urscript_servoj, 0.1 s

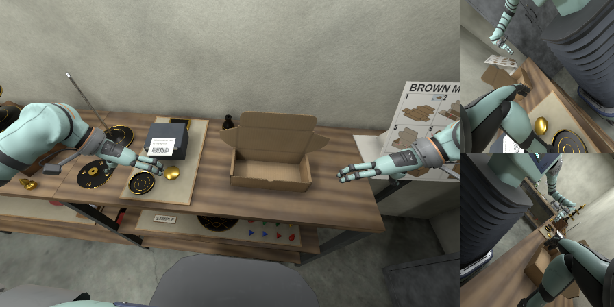R joints 32 86 -39 108 151 -76 -58, 365 -291 142, -2 13 -99, -8 99 13, 81, tips 13 -31 89, 18 110 90, 3 111 91. L joints 10 70 -8 119 127 -89 -28, 341 294 123, 0 -1 -100, -8 100 -1, 81, tips 13 31 88, 18 -110 90, 4 -111 91. Torso joints 307. Base. Head 6 50. Camera 105 16 577, 59 6 -81, 10 -99 0
servoj([0.5578, 1.4937, -0.6791, 1.8816, 2.6324, -1.3339, -1.0175]) # right
rq_move(0) # right
set_thumb([0.013, -0.031, 0.089]) # right
set_index([0.018, 0.110, 0.090]) # right
set_middle([0.003, 0.111, 0.091]) # right
servoj([0.1771, 1.2202, -0.1410, 2.0772, 2.2198, -1.5582, -0.4825]) # left
rq_move(0) # left
set_thumb([0.013, 0.031, 0.088]) # left
set_index([0.018, -0.110, 0.090]) # left
set_middle([0.004, -0.111, 0.091]) # left
set_torso([0.307])
set_base([0.000, 0.000, 0.0000])
set_head([0.1049, 0.8723])

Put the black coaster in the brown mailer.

servoj([0.5401, 1.5043, -0.6715, 1.8767, 2.6531, -1.3380, -1.0397]) # right
servoj([0.1758, 1.2241, -0.1404, 2.0986, 2.2101, -1.5510, -0.4659]) # left
set_index([0.017, -0.110, 0.090]) # left
set_base([0.015, 0.023, 0.0000])
